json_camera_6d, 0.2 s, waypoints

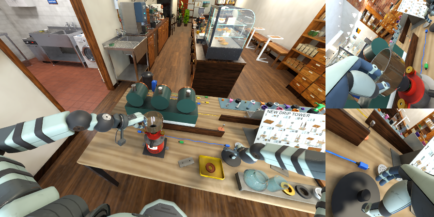R 459 289 704, 0 70 71, 67 -53 52, 50, tips 12 8 105, 20 71 105, 5 70 106, -8 34 56. L -97 89 563, 24 53 81, -73 65 -20, 0, tips 13 -33 104, 19 -45 105, 5 -44 105, -8 -32 49. Base. Head 10 45. Camera 1563, 0 -71 -71
{"right": {"position": [0.459, 0.289, 0.704], "rotation": [-0.744, -0.475, 0.469, 0.668, -0.529, 0.523], "gripper": 0.050, "thumb": [0.012, 0.008, 0.105], "index": [0.020, 0.071, 0.105], "middle": [0.005, 0.070, 0.106], "ring": [-0.008, 0.034, 0.056]}, "left": {"position": [-0.097, 0.089, 0.563], "rotation": [0.637, 0.544, -0.546, -0.731, 0.651, -0.205], "gripper": 0.000, "thumb": [0.013, -0.033, 0.104], "index": [0.019, -0.045, 0.105], "middle": [0.005, -0.044, 0.105], "ring": [-0.008, -0.032, 0.049]}, "base": [0.000, 0.000, 0.000], "head": [0.176, 0.784]}

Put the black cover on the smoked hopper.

{"right": {"position": [0.459, 0.289, 0.704], "rotation": [-0.744, -0.474, 0.470, 0.668, -0.530, 0.523], "gripper": 0.050, "thumb": [0.013, 0.009, 0.104], "index": [0.020, 0.071, 0.105], "middle": [0.005, 0.071, 0.105], "ring": [-0.008, 0.034, 0.056]}, "left": {"position": [-0.096, 0.092, 0.565], "rotation": [0.636, 0.544, -0.547, -0.728, 0.658, -0.192], "gripper": 0.000, "thumb": [0.017, -0.061, 0.089], "index": [0.016, -0.029, 0.097], "middle": [0.004, -0.028, 0.095], "ring": [-0.008, -0.031, 0.050]}, "base": [0.000, 0.000, 0.000], "head": [0.176, 0.784]}
